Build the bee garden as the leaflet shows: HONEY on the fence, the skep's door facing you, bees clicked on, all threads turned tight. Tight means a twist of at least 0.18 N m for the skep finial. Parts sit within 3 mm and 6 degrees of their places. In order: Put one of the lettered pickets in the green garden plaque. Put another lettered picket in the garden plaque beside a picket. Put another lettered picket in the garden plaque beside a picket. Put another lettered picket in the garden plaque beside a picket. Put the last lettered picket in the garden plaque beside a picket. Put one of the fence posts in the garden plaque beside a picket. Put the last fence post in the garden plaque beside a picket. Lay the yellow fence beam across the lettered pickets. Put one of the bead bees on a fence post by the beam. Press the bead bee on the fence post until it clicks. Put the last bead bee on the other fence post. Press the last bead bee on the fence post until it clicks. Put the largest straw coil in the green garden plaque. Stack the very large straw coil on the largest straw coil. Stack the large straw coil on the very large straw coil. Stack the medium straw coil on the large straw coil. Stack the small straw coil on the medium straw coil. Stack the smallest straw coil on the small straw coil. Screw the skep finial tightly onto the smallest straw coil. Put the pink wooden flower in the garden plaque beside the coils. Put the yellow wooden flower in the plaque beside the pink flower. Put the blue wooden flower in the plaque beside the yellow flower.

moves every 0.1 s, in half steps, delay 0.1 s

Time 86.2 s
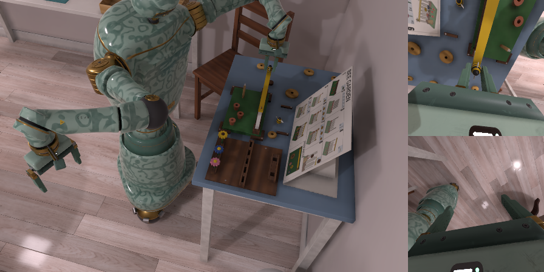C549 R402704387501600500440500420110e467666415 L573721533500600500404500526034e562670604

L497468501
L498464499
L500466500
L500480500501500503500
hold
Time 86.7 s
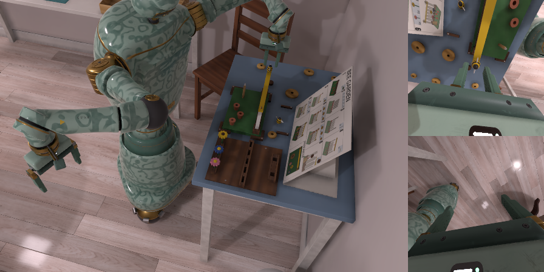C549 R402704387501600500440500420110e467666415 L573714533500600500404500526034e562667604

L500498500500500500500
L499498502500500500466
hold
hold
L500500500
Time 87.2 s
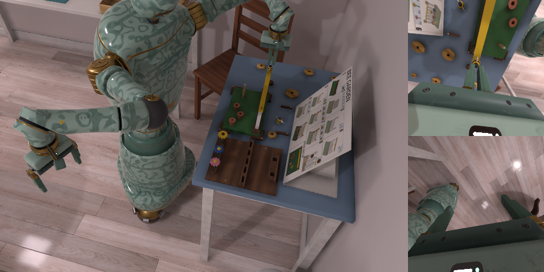C549 R402704387501600500440500420110e467666415 L573713533499600501404499526000e562666604

hold
L498506499
L497512501
L499512502
L502510501
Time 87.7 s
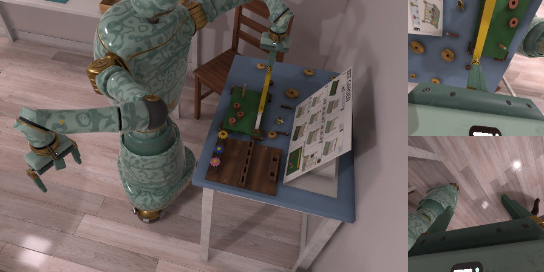C549 R402704387501600500440500420110e467666415 L573714533499600501404499526000e562667604

L500512500
L499514502
L501516503
L501518503
hold
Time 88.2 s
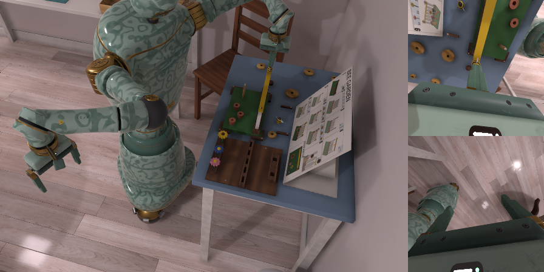C549 R402704387501600500440500420110e467666415 L573715533500600500404500526000e562667604

hold
L501504498502504501500
L503490495502510501510
L506476485500522500508
L506466473498536499506
L508478461500552500500
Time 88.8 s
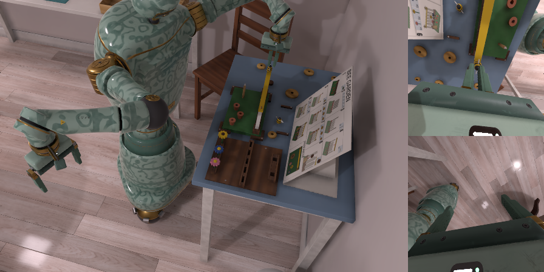C549 R403704387501600500440500420110e467666415 L574713531500600501406499535007e563666601

L513494452500562500510
L515502449500566500500
L514506451498566499509
L514518451498566499500
L514534451498566499509
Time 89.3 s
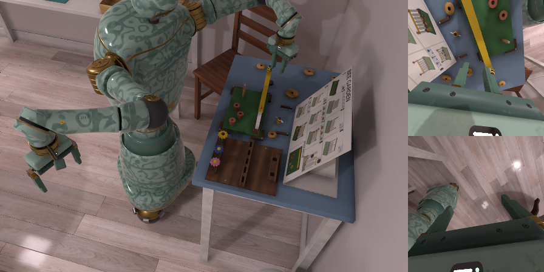C549 R402704387501600500440500420110e467666415 L577710518499600500441499580033e567667588

L515546449498566499500
L517552450498566499500
L516556452499566497500
L513556452499564497500
L512558459498556499500
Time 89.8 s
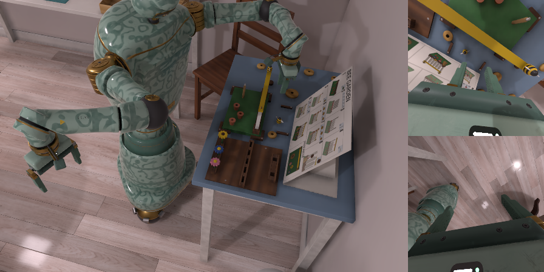C549 R402704387501600500440500420110e467666415 L581723504499600501501499600042e571679574

L511564465498546499503
L507564476498530499500
L504560489498516499500
L502544497
L500526500499502497500
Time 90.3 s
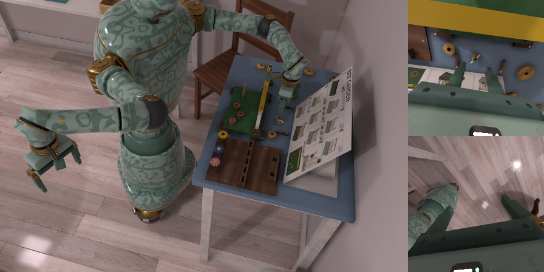C549 R402704387501600500440500420110e467666415 L584740496499600501538500593045e570692566

L499510502
L499502502498500499500
hold
hold
Le500490500
